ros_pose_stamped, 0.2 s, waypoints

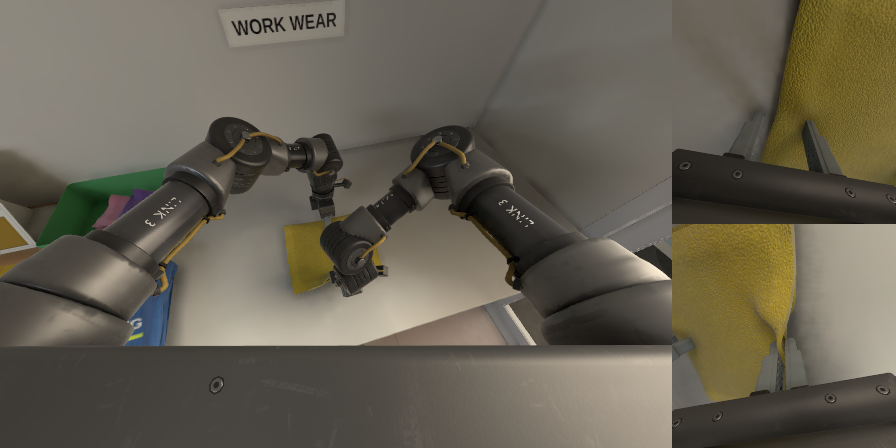R 374 -18 26, 34 11 -93, -89 -27 -36, 5. L 577 35 16, -12 -3 -99, -96 -25 12, 46. Base. Head 0 56. Camera 121 0 668, 56 0 -83, 0 -100 0
right_pose: {position: {x: 0.3735, y: -0.0180, z: 0.0265}, orientation: {x: -0.790, y: 0.585, z: -0.107, w: 0.148}}
right_gripper: {position: 0.0052}
left_pose: {position: {x: 0.5767, y: 0.0348, z: 0.0159}, orientation: {x: 0.789, y: -0.612, z: -0.038, w: 0.048}}
left_gripper: {position: 0.0456}
base: {forward: 0.0000, left: 0.0000, turn_left: 0.000}
head: {pan: -0.001, tilt: 0.977}

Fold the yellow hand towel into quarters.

right_pose: {position: {x: 0.3734, y: -0.0180, z: 0.0265}, orientation: {x: -0.791, y: 0.584, z: -0.107, w: 0.148}}
right_gripper: {position: 0.0000}
left_pose: {position: {x: 0.5740, y: 0.0338, z: 0.0137}, orientation: {x: 0.789, y: -0.612, z: -0.041, w: 0.051}}
left_gripper: {position: 0.0316}
